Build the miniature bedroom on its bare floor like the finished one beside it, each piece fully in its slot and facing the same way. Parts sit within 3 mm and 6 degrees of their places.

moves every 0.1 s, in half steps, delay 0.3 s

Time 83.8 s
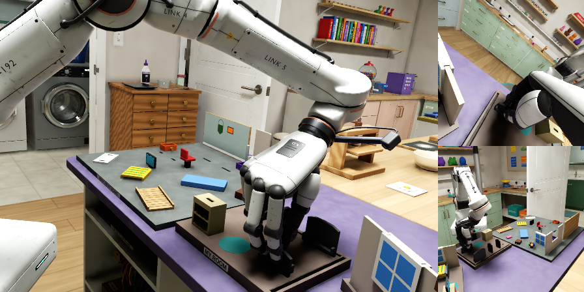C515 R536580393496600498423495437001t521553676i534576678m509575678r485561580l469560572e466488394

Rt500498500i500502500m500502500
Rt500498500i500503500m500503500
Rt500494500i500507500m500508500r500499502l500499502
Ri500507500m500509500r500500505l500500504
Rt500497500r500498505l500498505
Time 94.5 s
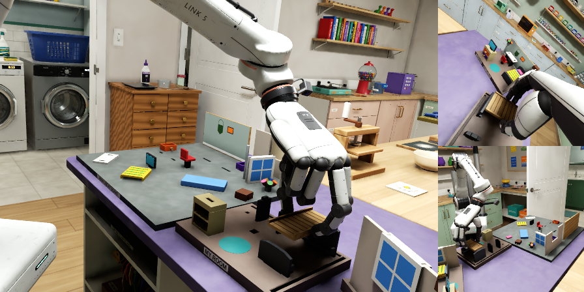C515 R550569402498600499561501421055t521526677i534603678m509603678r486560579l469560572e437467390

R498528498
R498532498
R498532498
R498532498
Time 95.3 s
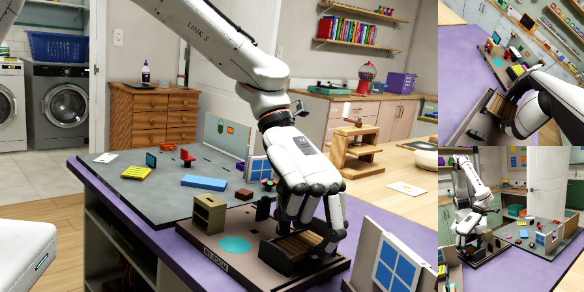C515 R550581402498600499561501420055t521526677i534603678m509603678r486560579l469560572e441469392

hold
Rt501508499i499497500m499496499
Rt500503500i500499500m500499500
Rt500499500i500501500m500501500
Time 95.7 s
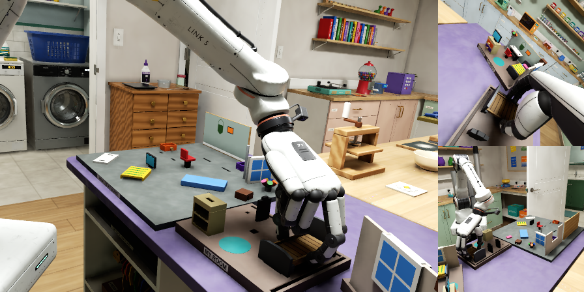C515 R550581402498600499561500421057t521526677i534604678m509604678r486560579l469560572e441469392

Rt500499500i500501500
Rt500498500i500502500m500502500
Rt500498500i500502500m500502500
Rt500494500i500506500m500507500r500499502l500499502
Ri500507500m500508500r500496504
Rt500497500r500498509l501497507
Ri500503500m500502500r500499506l502496506
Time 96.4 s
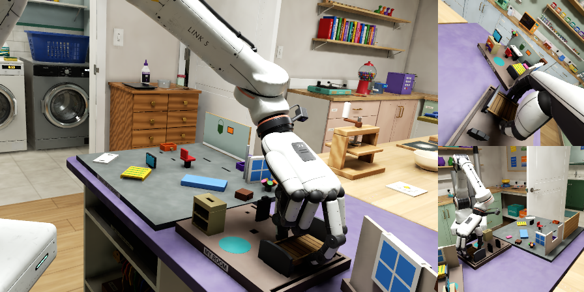C515 R550581402498600499561501421061t521523677i534606678m509606678r486560579l469560572e441469392

R498494498r500500504l501498507
R498478498r500500503l500500504
R496458502t500498500i500503500m500502500l500501504
R480442516500504500500t500493500i500507500m500507500r500500503l501500503
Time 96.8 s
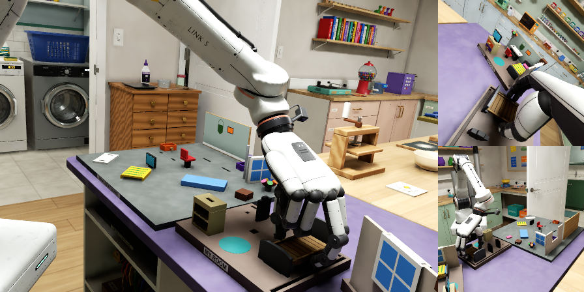C515 R550581402498600499561501421072t521519677i534613678m509613678r486557588l470555580e441469392

R462436534500510500500r500500503
R444446552500512500500r500500503
R433464563500516502500
R426474571500518502500
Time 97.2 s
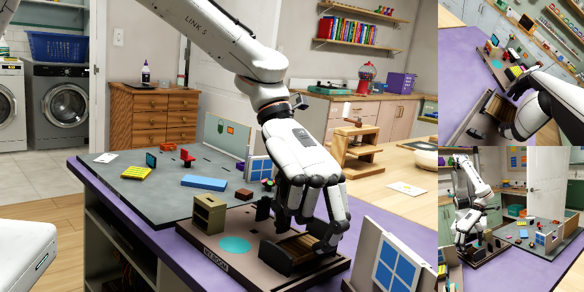C515 R547572404499600500559500419081t521516677i534617678m509618678r486557591l470556584e435467391

R424476574500518502500
R424478572500518502500
R424480572500518502500
R424484572502516502500
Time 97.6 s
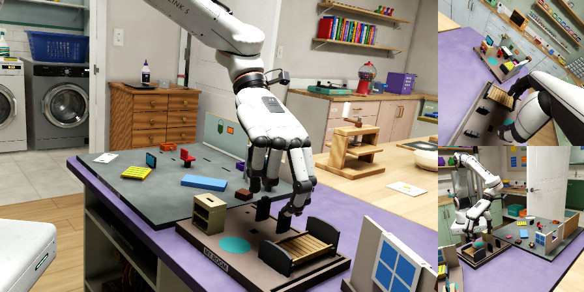C515 R533564419500600500548500412086t521513677i534620678m509620678r486557593l470556584e429465394

R422488574502518502500
R424492572500518502500
R424498574500518504500
R424502574502518504500
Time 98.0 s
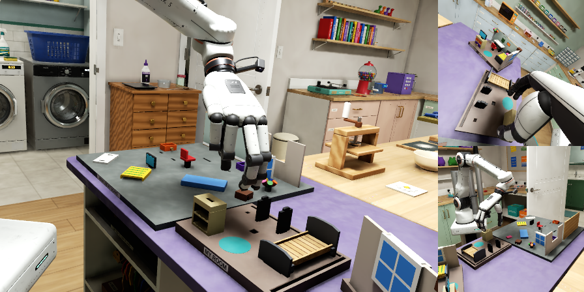C515 R517560435500600500536499407086t521513677i534620678m509620678r486557593l470556584e426465399

R424504574502518502500
R424508572502518502500
R422512572502518502500
R422516574502518502500
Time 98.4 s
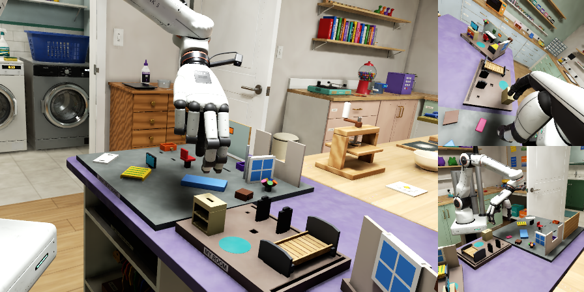C515 R501559451500600499523499403086t521513677i534620678m509620678r486557593l470556584e426468406

R424518572502518502500
R426524573502518502500
R426528571502518500500
R426532571502516500500
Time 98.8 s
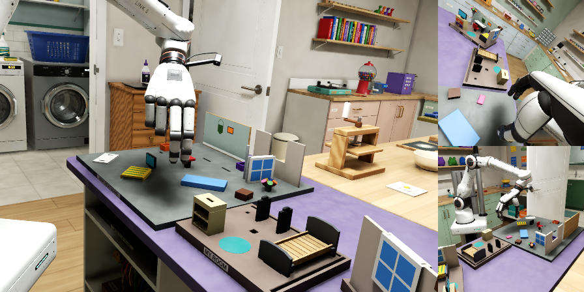C515 R484562468500600499509499400086t521513677i534620678m509620678r486557593l470556584e425472416

R428534569502516502500
R435540562502516502500
R446544553502512502500
R467538531502508500500
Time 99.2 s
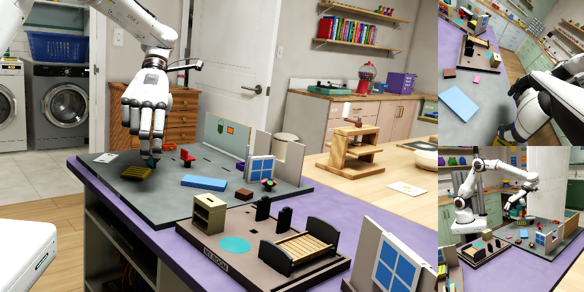C515 R469568484501600499496499400086t521513677i534620678m509620678r486557593l470556584e424478428

R485530512
R496520502
R498512500
hold
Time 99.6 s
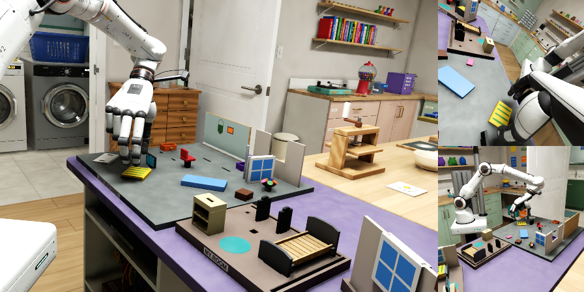C515 R459577493501600499488499401086t521513677i534620678m509620678r486557593l470556584e424484435

hold
hold
R502514496502500502500
R502528496502502504500
